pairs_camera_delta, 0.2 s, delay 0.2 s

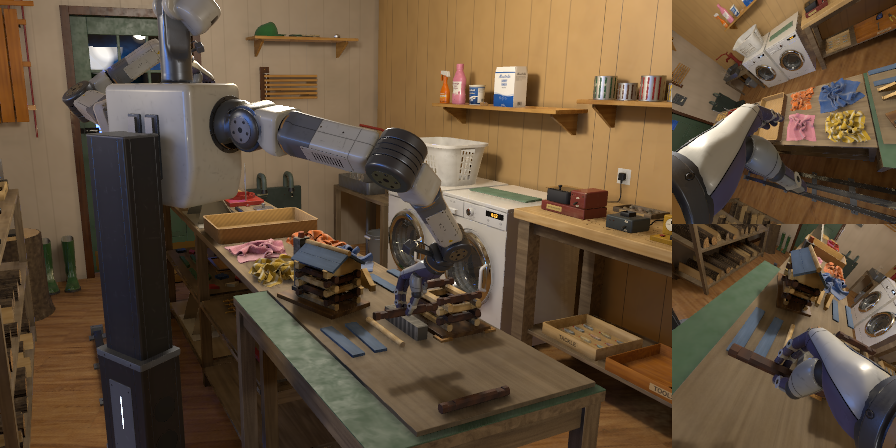R 172 208 1497, -20 97 13, -40 -21 89, 13, tips 15 32 124, 24 60 125, 7 60 125, -9 40 58, -21 39 53. L -428 -392 1976, 0 97 23, -58 19 -79, 96, tips 15 12 123, 21 -106 124, 4 -106 125, -13 -107 122, -28 -104 102. Base. Camera 685, 0 -97 -23

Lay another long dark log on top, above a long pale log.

R: position x=+37 y=-22 z=+43 rotation rx=-0.1 ry=+17.9 rz=+4.3 grip=-13 thumb thumb_x=+1 thumb_y=+14 thumb_z=-4 index index_x=-2 index_y=-8 index_z=-3 middle middle_x=-1 middle_y=-8 middle_z=-3 ring ring_x=-1 ring_y=+2 ring_z=-2 little little_x=+0 little_y=+1 little_z=-1 | L: position x=+1 y=+0 z=+0 | base forward=+0 left=+0 turn_left=+0.0
